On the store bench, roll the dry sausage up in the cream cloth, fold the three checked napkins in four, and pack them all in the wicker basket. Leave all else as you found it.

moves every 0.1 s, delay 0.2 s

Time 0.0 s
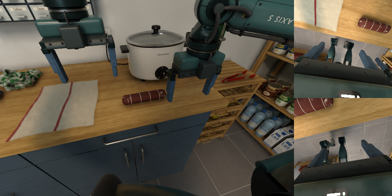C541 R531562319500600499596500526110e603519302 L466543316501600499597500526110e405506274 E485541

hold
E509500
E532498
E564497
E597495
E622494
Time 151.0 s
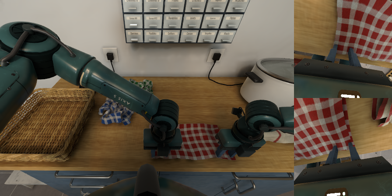C542 R569614295500600500600500500035e630536258 L513614296500600500600500500035e445525307 E500542

R499488500 L500488500
R499488500 L500489500
R501488500 L498489500
R504485502 L488485501
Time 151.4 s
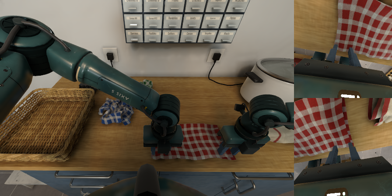C542 R569609295500600500600500500035e631535256 L513609296500600500600500500035e444522307 E500542

R507482504 L477481503
R508480505 L471480504e469483493
R509480505 L470480504
R509480505 L472481503
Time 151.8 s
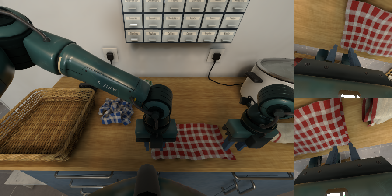C542 R572601297500600500600500500035e632535252 L504601297500600500600500500035e434516305 E500542

R509480505 L472481503
R508480505 L471481504
R508482504 L473482504
R505489503 L484489502
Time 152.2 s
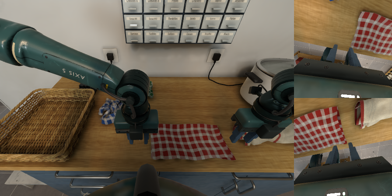C542 R575594299500600500600500500035e632534250 L493594299500600501600500500035e423513301 E500542

hold
L500500500
hold
R497501501 L499500500
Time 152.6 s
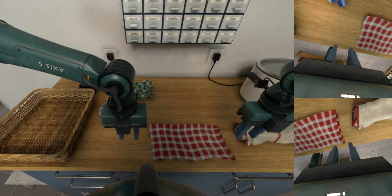C542 R577590300500600500600500500035e632534249 L487590300500600500600500500035e415511298 E500542

R483504503 L494499502
R468507506e488485533 L488499503
R461508508e483482540 L485499503499500500500
R460508508e480485541 L485499503
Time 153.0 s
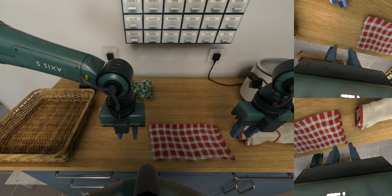C542 R572591301500600500600500500035e631533252 L485590301500600501600500500035e413511297 E500542

R461508507e477489540 L486498503
R461508507500500501503e475491538 L486498503
R460508507e472493537 L485499503
R460507507 L485499503
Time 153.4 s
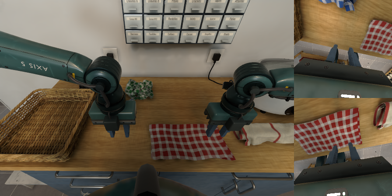C542 R553595305500600500600500500038e620525275 L478589302500600500600500500035e405512294 E500542

R461508507 L486498503
R461508507 L486498503
R461508507 L486498503
R461508507e463500526 L486499503
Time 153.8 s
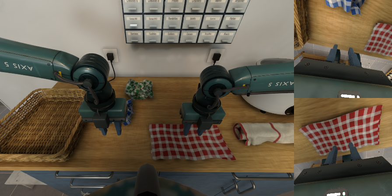C542 R538598307500600500600500500038e609524286 L472588303500600500600500500035e401513291 E500542

R463508507e465501522 L487499503
R467509506e469504518 L489499502
R473511504e474506514 L493499501
R477512502 L496499501
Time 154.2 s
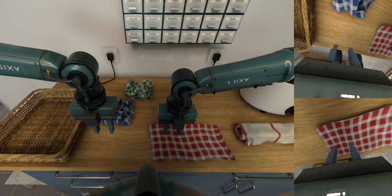C542 R521602310501600500600499500038e593524298 L466588305500600500600500500035e396514287 E500542

R481513501 L498500501
R485513500
R492508500
hold
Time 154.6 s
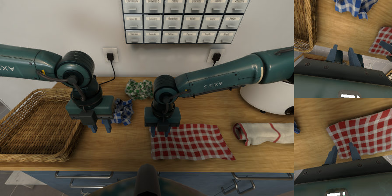C542 R511608311500600500600500499038e581528304 L465588305500600500600500500035e394515286 E500542

hold
R500500500
hold
R501503500
R502508499
R503512498
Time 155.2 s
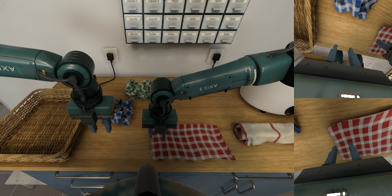C542 R510609311500600500600500500038e581529304 L465588305500600500600500500035e394515286 E500542

R502511499
R501510500
R500509500
R499507500
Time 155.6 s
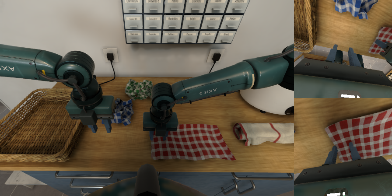C542 R511613311500600500600500500038e581531305 L465588305500600500600500500035e394515286 E500542

hold
hold
hold
R502502500500500500495
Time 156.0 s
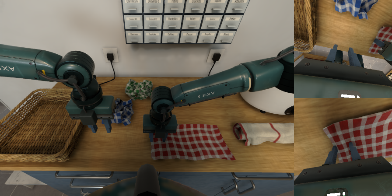C542 R511616311500600500600500500038e580532305 L465588305500600500600500500035e393515286 E500542

R503502500500500500490
R503502500
R503502500500500500496
R504502500
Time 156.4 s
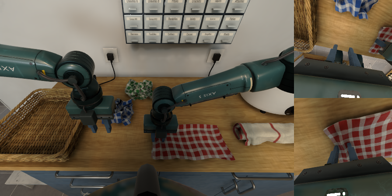C542 R512615311500600500600500500028e581532305 L465588305500600500600500500035e394515286 E500542

R504502500499500499495
R504502500
R503502500500500500495
R504502500
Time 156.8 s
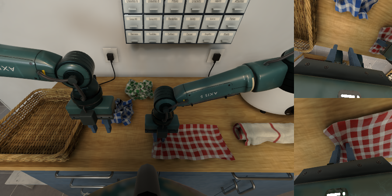C542 R513615311500600500600500500019e582532304 L465588305500600500600500500035e394515286 E500542

R504502500500500499495
R504502500
R504502500500500499497
R504502500
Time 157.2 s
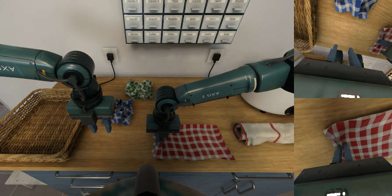C542 R514615311500600500600500500009e583532304 L465588305500600500600500500035e394515286 E500542

R504502500500500500495
R504502500
R504502499
hold
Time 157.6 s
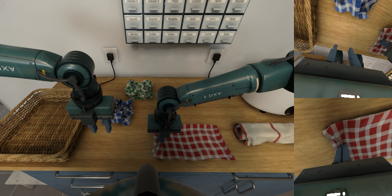C542 R515615311499600500600501499002e584532304 L465588305500600500600500500035e394515286 E500542

R502502500
hold
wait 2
R502495500
R503488500
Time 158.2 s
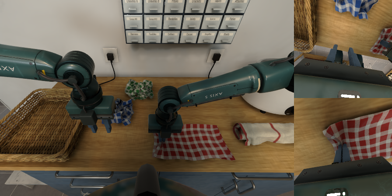C542 R515615311499600500600501500002e585532303 L465588305500600500600500500035e394515286 E500542

R503483500
R503483499
R502484500e502489497
R502485500e502489497
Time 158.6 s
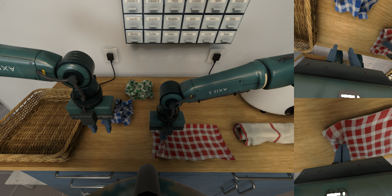C542 R516610311500600500600500499002e586530302 L465588305500600500600500500035e394515286 E500542

R502491500e501494498
R501497500
R500500500
hold
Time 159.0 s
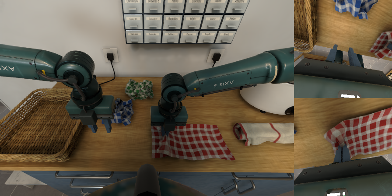C542 R517605311500600500600500499002e587526301 L465588305500600500600500500035e394514286 E500542

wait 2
R499507500
R498513500
R498516500
R498516500
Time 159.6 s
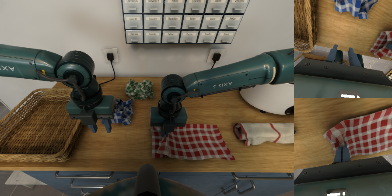C542 R517608311500600500600500499002e587527302 L465588305500600500600500500035e394514286 E500542

R497516500
R497515501
R499509500
R500503500500500500510
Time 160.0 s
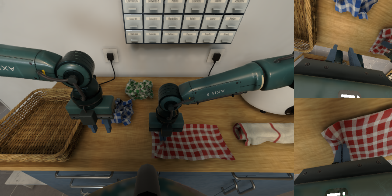C542 R516615311500600500600500499002e585531303 L465588305500600500600500500035e394514286 E500542

R499500500500500500506
R497500500500500500505
R497501500
R497501500500500500510
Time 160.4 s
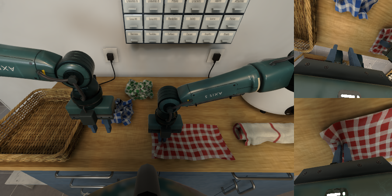C542 R515615311500600500600500499005e584532303 L465588305500600500600500500035e394514286 E500542

R496500500
R496500500500500500506
R497501500
R497501500500500500507
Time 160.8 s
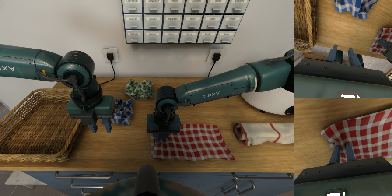C542 R514615311500600500600500499023e583532304 L465588305500600500600500500035e394514286 E500542

R496500500
R496501500500500500506
R496501500
R497500500
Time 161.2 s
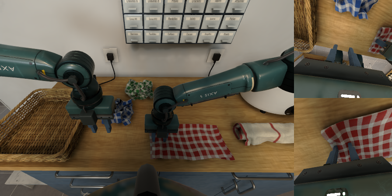C542 R512615311500600500600500499036e582532304 L465588305500600500600500500035e394514286 E500542

R498501500
hold
hold
R500500500
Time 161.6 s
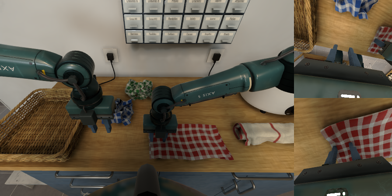C542 R511615311500600500600500499038e580532305 L465588305500600500600500500035e394515286 E500542

R500496500
R500492500
R500490500
R499491500500500500503
R496494500
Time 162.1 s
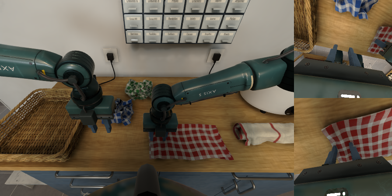C542 R511613311500600500600500499038e581531304 L465588305500600500600500500035e394514286 E500542

R493498500
R491500500
R491500500
hold
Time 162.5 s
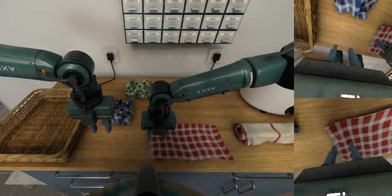C542 R509611311500600500600500499041e580530305 L465588305500600500600500500035e394514286 E500542

hold
hold
R497502500500500500503
R495504500
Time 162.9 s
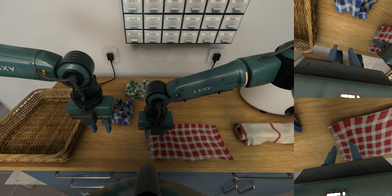C542 R507611311500600500600500499041e577530305 L465588305500600500600500500035e394514286 E500542

R497506500
R499508500
R500509500
R500508500e498502501
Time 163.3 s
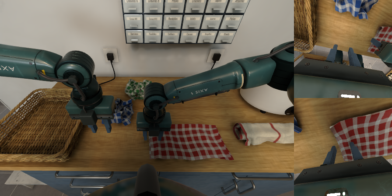C542 R506614311500600500600500499044e576532306 L465588305500600500600500500035e394514286 E500542

R500505500e499498500
Re499499500 Le500498499
hold
hold
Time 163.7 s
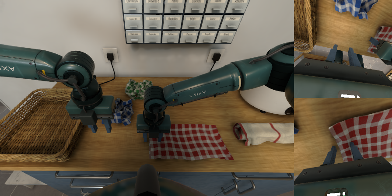C542 R506615311500600500600500499044e575532306 L465588305500600500600500500035e394514286 E500542

hold
hold
R501501500500500500495
R502501500500500500490
R503501500
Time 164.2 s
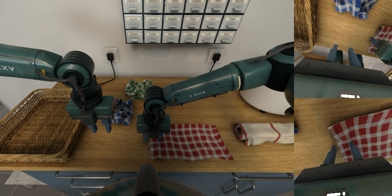C542 R506616311501600500600500499040e575532306 L465588305500600500600500500035e394514286 E500542

R503501500500499501495
R503501500
R503501500500500500496
R503502500
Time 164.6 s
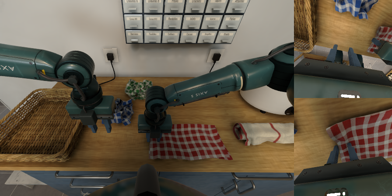C542 R507615311500600500600500500029e576532306 L465588305500600500600500500035e394514286 E500542

R503502500500500500494
R504501500
R503501500500500500496
R503502500
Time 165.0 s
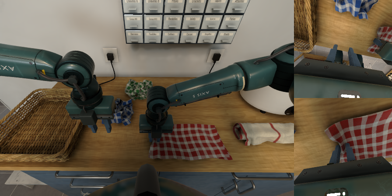C542 R508615311500600500600500500019e577532306 L465588305500600500600500500035e394514286 E500542

R503502500500500500495
R504501500
R504501500500500500497
R504502500
